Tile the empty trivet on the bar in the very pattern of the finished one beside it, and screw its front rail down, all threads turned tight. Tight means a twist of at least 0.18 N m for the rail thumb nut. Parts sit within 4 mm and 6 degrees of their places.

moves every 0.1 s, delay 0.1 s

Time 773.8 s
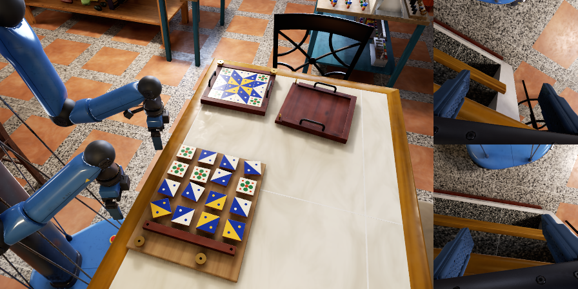C549 R427709370500600500493500600094e366675324 L447709439500600500493500600094e371675436

hold
R500497500 L500497500
R500490500e500491500 L500490500e500491500
R500482500e500482500 L500482500e500482500
R500479500e500478500 L500479500e500478500
R499481500e499479499 L499481500e499479500
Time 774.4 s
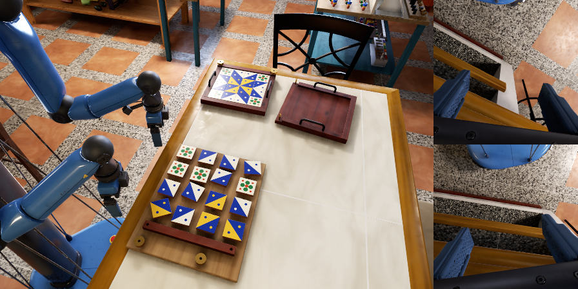C549 R427702370500600500493500600094e366669324 L447702439500600500493500600094e372669436

R499486500e499484499 L500486500e499484500
R500495500
hold
hold
hold
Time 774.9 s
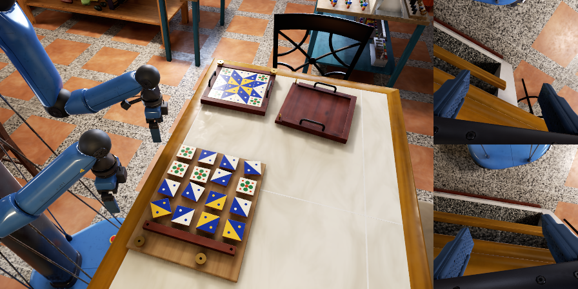C549 R427699370500600500493500600094e366665324 L447699439500600500493500600094e371665436

hold
L499488500500500495467
L499477500500501490500
L500474499501504489500
L503474498501508490500
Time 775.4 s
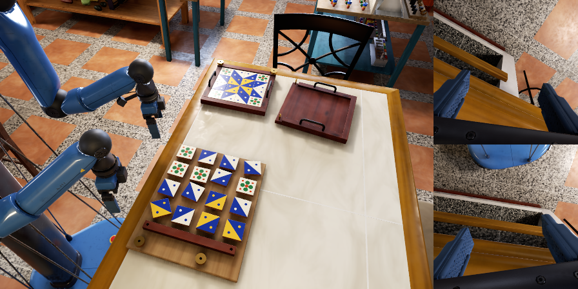C549 R427699370500600500493500600094e366665324 L447691439512599501495500600083e368665436

L507476495502512491500
L510478493502514492500
L512479491503515493500
L514480490503516493500
L515480490503516494500
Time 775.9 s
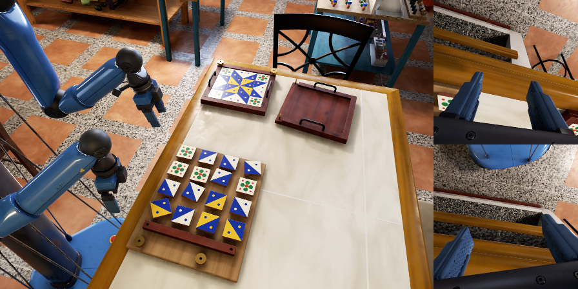C549 R427699370500600500493500600094e366665324 L453679435527596500522494597061e370665436

L513482490503514494500
L508489494502508496500
hold
L500500500
hold
hold
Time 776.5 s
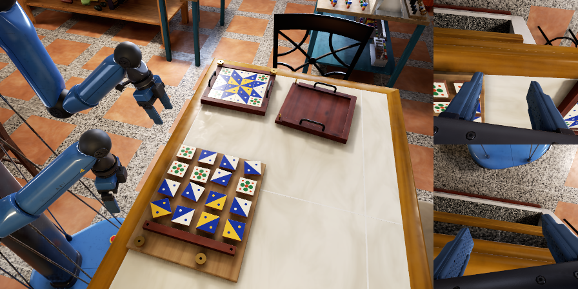C549 R427699370500600500493500600094e366665324 L457674432532595499534490594061e373665436

B500502498
B499505494
B498510489
B498514484
B498518479
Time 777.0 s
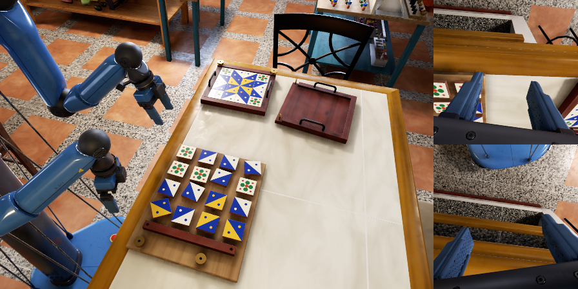C549 R426699370500600500496500600094e363665328 L458674432532595498537490592061e374665439

B497521475
B496525471
B496528467
B496532463
B496535460
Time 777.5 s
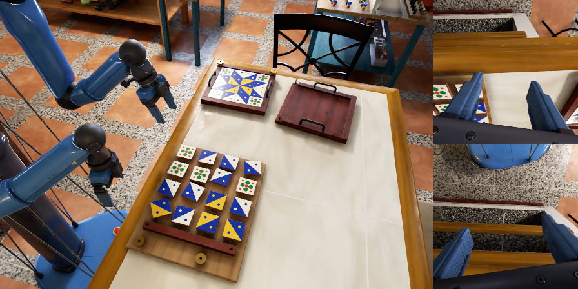C549 R421699376500600500507500600094e354665340 L460674433531595494547490588061e378665450

B495538456
B495541452
B495543449
B495546447
B494548444
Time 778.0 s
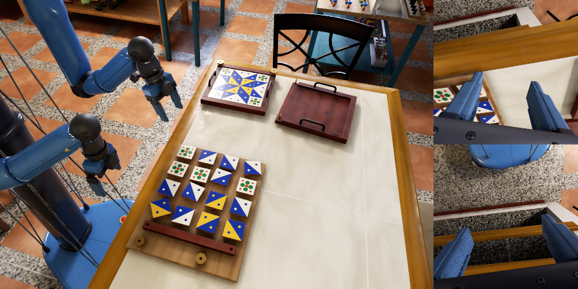C549 R416699385500600500526500597094e343665363 L465674435530595489562490577061e387665466

B494550442
B495552440
B495553439
B494554437
B494555436
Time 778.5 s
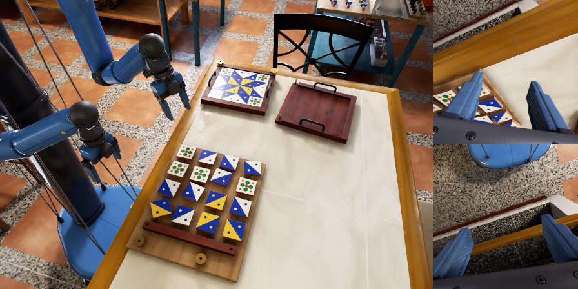C549 R411699398500600500547500588094e336665393 L470674435526595482579490561061e402665483

B494556435
B494556435
B494556435
B494556434
B494556435
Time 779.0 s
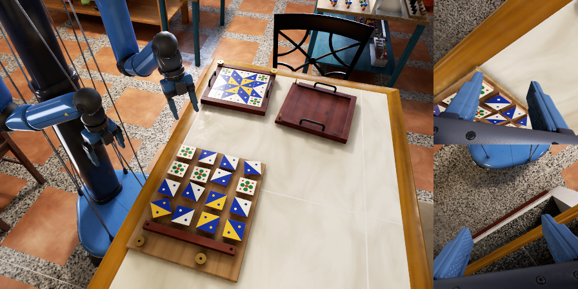C549 R410699413500600500568500574094e335665426 L476674434521595476591490539061e422665497

B494555436
B494553438
B495552440
B495550442
B495548444
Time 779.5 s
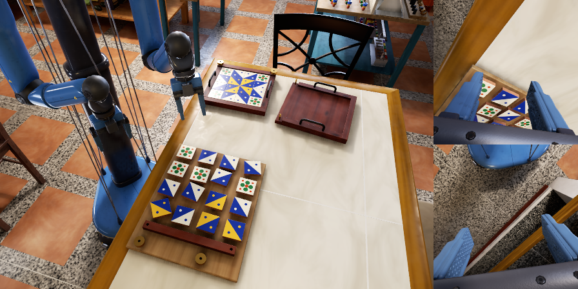C549 R412699425500600500582500557094e341665452 L482674432515595472598490519061e440665504

B494546446
B494544448
B495542451
B495539455
B495536459
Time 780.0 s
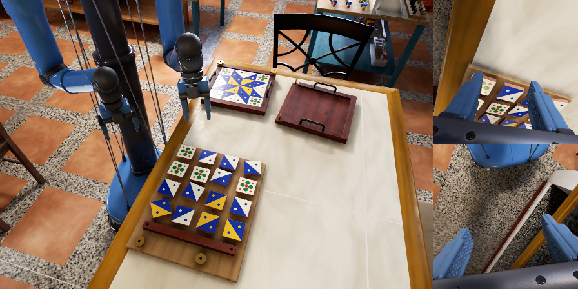C549 R417699437500600500592500539094e355665480 L486674429509595469599490498061e463665509

B496532462
B497529466
B497526470
B496522474
B497518478
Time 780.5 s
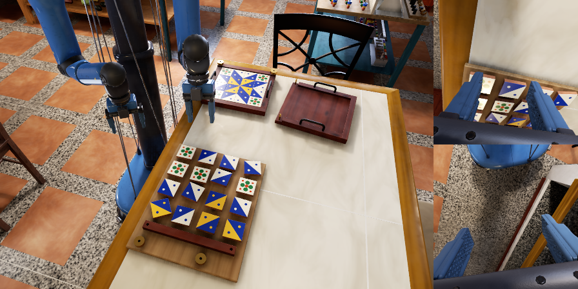C549 R420699442500600500596500528094e363665492 L488674426505595469599490486061e473665509

B498514483
B498511488
B499507493
B500503497
hold
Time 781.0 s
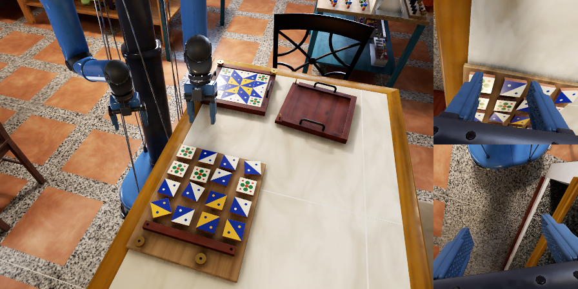C549 R422699445500600500597500523094e368665498 L489674425504595468598490481061e479665508

hold
hold
hold
hold
hold
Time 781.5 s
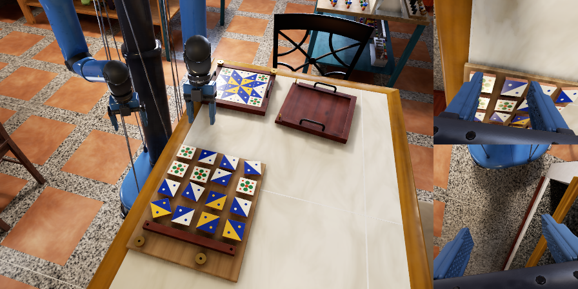C549 R422699445500600500597500523094e368665498 L489674425504595468598490481061e479665508

hold
hold
hold
L494501493501501500500
L488503485502501501500
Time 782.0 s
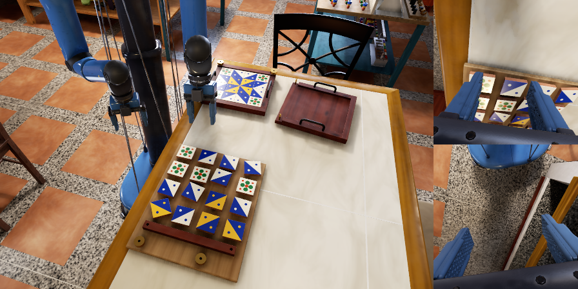C549 R422699445500600500597500523094e368665498 L489674425504595469598490481061e479665508

L482507475504502502500
L478510470505503502500
L478514471507503501500
L481517477508503500500
L488516486508502500500
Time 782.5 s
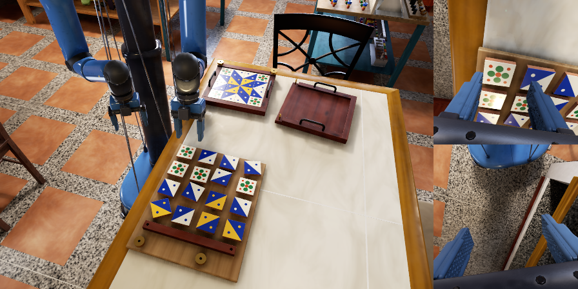C549 R422699445500600500597500523094e368665498 L477681410500598480597495475061e478662492

L495512494506501500500
L499506499
hold
hold
L500500500
